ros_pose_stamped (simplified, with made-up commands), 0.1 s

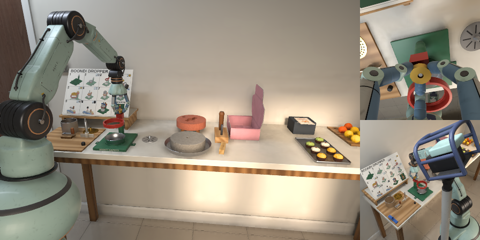R 531 0 157, -1 0 -100, -54 -84 0, 24, tips 0 -20 146, 18 11 146, -17 10 145. Base. Camera -555 -659 525, 91 26 -33, 28 -96 0
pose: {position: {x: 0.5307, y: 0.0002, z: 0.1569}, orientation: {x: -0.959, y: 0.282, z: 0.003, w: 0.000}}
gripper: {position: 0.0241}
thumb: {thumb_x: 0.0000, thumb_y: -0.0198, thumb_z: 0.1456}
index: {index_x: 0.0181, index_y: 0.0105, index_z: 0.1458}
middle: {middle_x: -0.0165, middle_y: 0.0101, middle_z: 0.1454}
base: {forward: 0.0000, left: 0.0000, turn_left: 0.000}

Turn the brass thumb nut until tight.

pose: {position: {x: 0.5313, y: 0.0010, z: 0.1579}, orientation: {x: -0.864, y: 0.504, z: 0.002, w: 0.000}}
gripper: {position: 0.0094}
thumb: {thumb_x: 0.0000, thumb_y: -0.0029, thumb_z: 0.1378}
index: {index_x: -0.0028, index_y: -0.0029, index_z: 0.1332}
middle: {middle_x: 0.0036, middle_y: -0.0010, middle_z: 0.1334}
